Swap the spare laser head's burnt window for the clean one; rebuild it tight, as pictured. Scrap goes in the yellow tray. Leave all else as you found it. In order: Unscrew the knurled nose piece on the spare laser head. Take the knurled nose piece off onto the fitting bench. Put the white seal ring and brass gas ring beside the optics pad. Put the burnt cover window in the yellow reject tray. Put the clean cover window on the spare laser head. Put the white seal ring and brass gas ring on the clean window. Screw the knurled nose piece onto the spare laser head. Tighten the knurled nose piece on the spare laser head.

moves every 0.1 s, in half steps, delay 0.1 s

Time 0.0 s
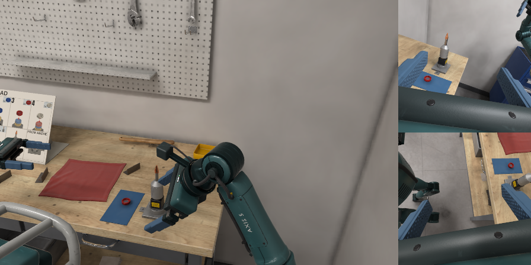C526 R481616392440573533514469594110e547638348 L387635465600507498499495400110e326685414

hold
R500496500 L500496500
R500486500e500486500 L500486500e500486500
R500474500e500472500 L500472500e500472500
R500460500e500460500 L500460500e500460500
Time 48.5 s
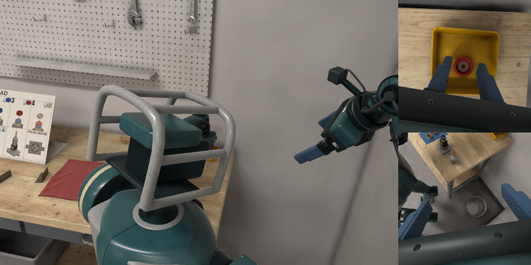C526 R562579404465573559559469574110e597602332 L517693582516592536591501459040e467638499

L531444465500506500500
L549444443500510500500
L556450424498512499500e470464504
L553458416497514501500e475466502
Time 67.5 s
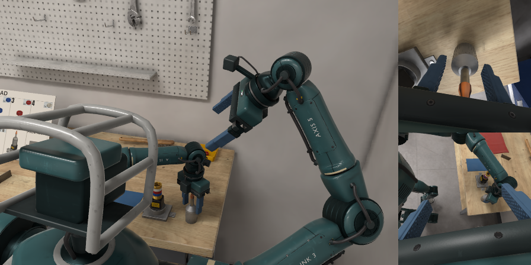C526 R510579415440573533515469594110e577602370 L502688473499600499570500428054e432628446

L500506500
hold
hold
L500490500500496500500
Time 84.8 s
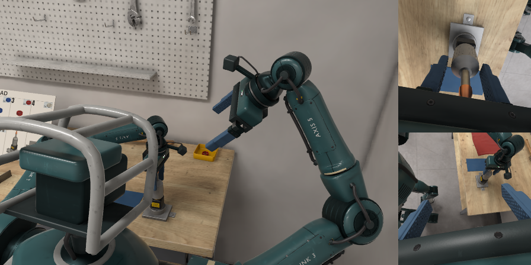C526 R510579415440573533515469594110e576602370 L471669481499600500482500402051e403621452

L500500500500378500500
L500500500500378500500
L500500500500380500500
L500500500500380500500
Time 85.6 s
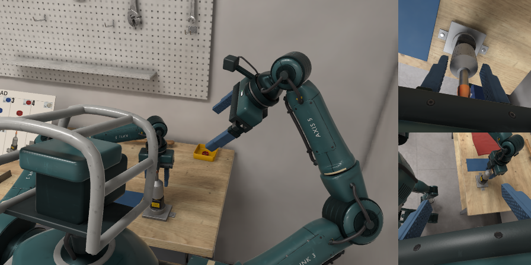C526 R510579415440573533515469594110e576602370 L471670481500600500600500504051e402617451

L500500500500380500500
L500500500500380500500
L500500500500384500500
L500500500500404500500
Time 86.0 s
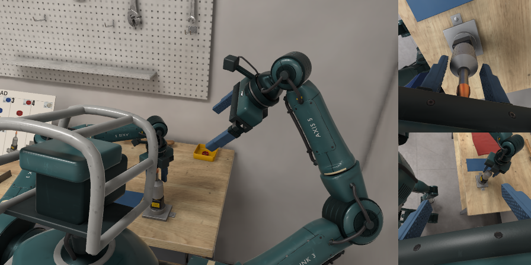C526 R510579415440573533515469594110e576602370 L471670481499600500560501580051e403615451

L500500500500430500500
L500500500500462500500
L500500500500486500500
hold
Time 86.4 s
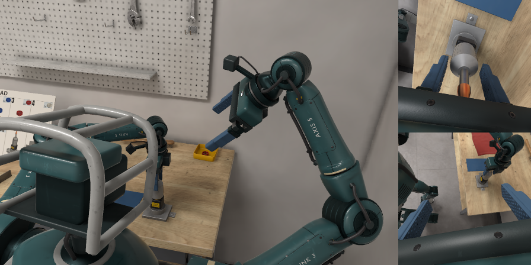C526 R510579415440573533515469594110e576602370 L471670481500600500511500599051e403614450

hold
L500502500500526500479
L500502500500554500500
L500502500500584500500
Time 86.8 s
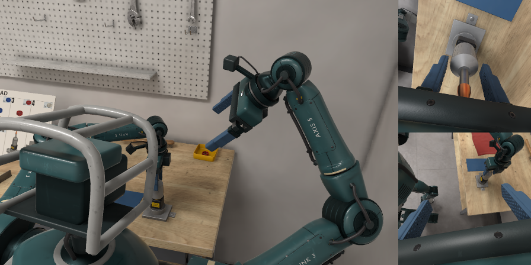C526 R510579415440573533515469594110e576602370 L471670481500600500517500599047e403614450

L499500502500608500500
L499500502500620500500
L499500502500620500500
L499500502500620500500
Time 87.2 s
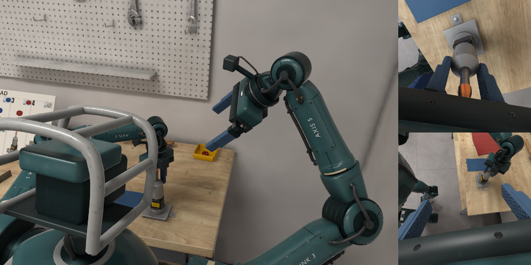C526 R510579415440573533515469594110e576602370 L471670481499600500578501562041e402616451

L501500503500622500500
L501500503501622498500
L501500503501622498500
L503500503501620498500e500500500
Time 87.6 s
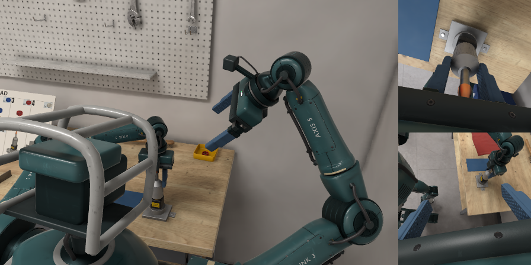C526 R510579415440573533514469594110e576602370 L471670481499600499598501478041e402619452

L503500503501622498500
L503500503501622498500
L504500502499620497500
L504500502499620497500
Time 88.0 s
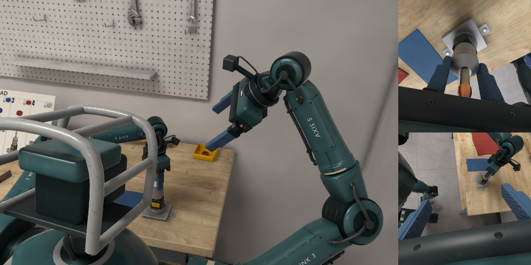C526 R510579415440573533514469594110e576602370 L471670481498600500544501410041e402619452

L504500502499622497500
L504500502498622499500
L504500500498622499500
L504498500498622499500
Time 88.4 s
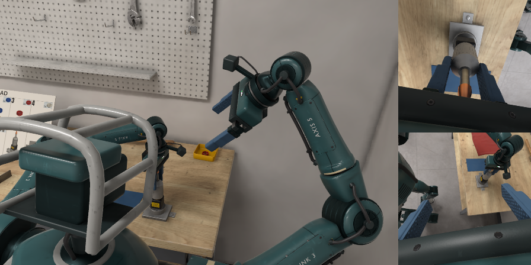C526 R510579415440573533515469594110e576602370 L471670481499600500458500409041e402621452

L504498500498622499500
L503498499498622499500
L503498499498622499500
L503498499500622500500
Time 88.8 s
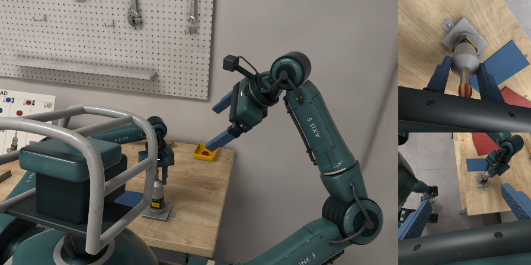C526 R510579415440573533515469594110e576602370 L471670482499600500403499476041e402623452

L503498499500616500500
L501498498500596500500e498498499
L501498498500566500510
L501498498500514500500
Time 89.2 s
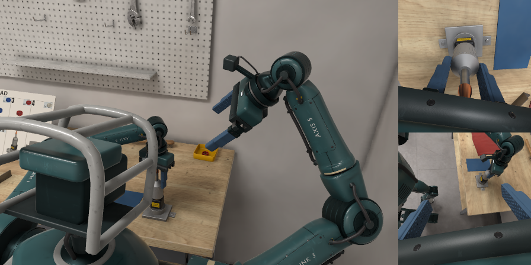C526 R510579415440573533514469594110e576602370 L471670481499600500416499554041e402624452

L500498500500464500500
L500500500500422500500
L500502500500394500500
L500502500500384500500
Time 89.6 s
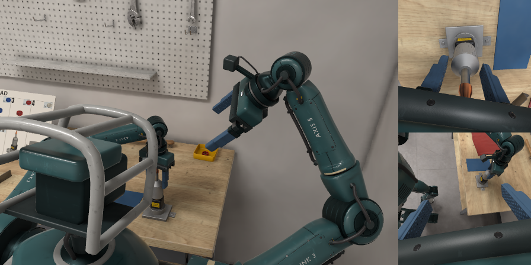C526 R510579415440573533515469594110e576602370 L471670481499600500408499538051e402623452

L500500500500382500500
L500500500500380500500
L500500500500380500500e501486498
L500500500500382500500
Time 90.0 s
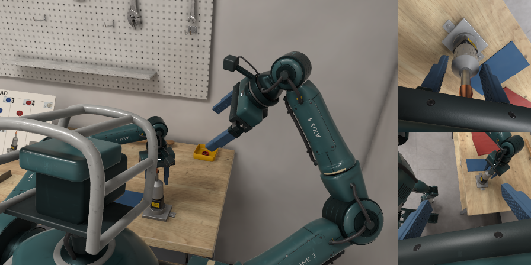C526 R510579415440573533515469594110e576602370 L471670481499600500411499454051e403623452

L500498500500382500500
L500500500500380500500
L500500500500380500500
L500500500500382500500
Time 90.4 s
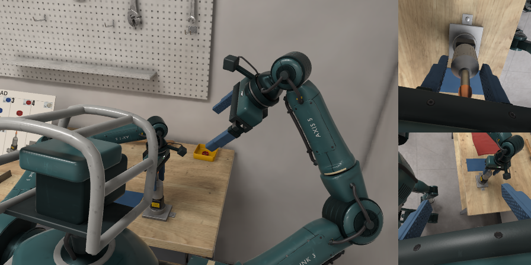C526 R510579415440573533515469594110e576602370 L471670481499600500478500402051e403621452

L500500500500382500500
L500500500500380500500
L500500500500382500500
L498500499500382500500
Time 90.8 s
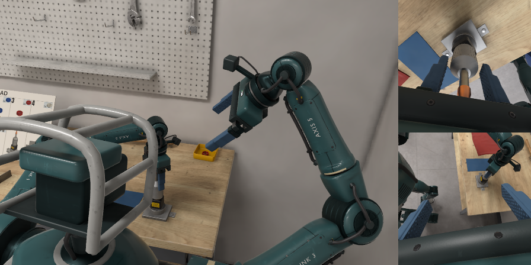C526 R510579415440573533515469594110e576602370 L471670481499600500561500421051e402620452

L498500499500382500500
L500500500500380500500
L502500501500384500500
L500500500499406502500
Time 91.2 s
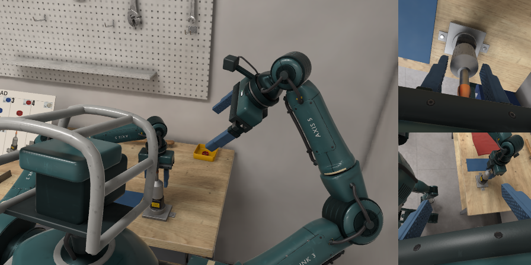C526 R510579415440573533515469594110e576602370 L471670481500600500600500496051e402618451

L500500500499436502479
L500500500500488500500
L500500500500536500500
L502500501501580498500e502498501
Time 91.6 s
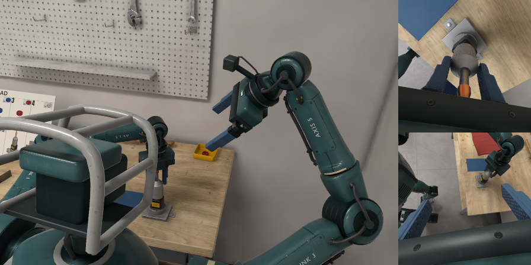C526 R510579415440573533514469594110e576602370 L471670481499600500592501540042e402617451

L502500501501606498500
L502500501501616498500
L502500501499616497500
L502500501498618499500
